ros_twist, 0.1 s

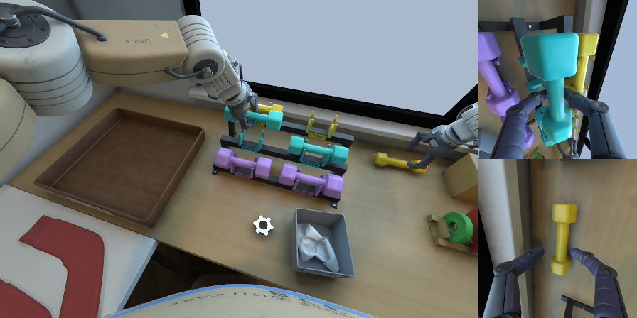R 511 -577 82, 33 -9 -94, -90 26 -34, 42, tips 0 -30 146, 0 29 146. L 567 -48 201, 44 -36 -82, 80 -26 54, 14, tips 0 14 146, 0 -17 146. Base. Head 0 52. Camera 98 -4 597, 61 0 -79, 0 -100 0

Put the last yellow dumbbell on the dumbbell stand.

right_twist: {linear: {x: -0.001, y: -0.005, z: -0.008}, angular: {x: 0.00, y: 0.00, z: 0.00}}
right_gripper: {position: 0.043}
right_thumb: {thumb_x: 0.000, thumb_y: 0.000, thumb_z: 0.000}
right_index: {index_x: 0.000, index_y: 0.000, index_z: 0.000}
left_twist: {linear: {x: -0.003, y: 0.001, z: 0.002}, angular: {x: 0.00, y: 0.00, z: 0.00}}
left_gripper: {position: 0.000}
left_thumb: {thumb_x: 0.000, thumb_y: 0.000, thumb_z: 0.000}
left_index: {index_x: 0.000, index_y: 0.000, index_z: 0.000}
cmd_vel: {linear: {x: 0.000, y: 0.000}, angular: {z: 0.00}}
head: {pan: 0.00, tilt: 0.00}
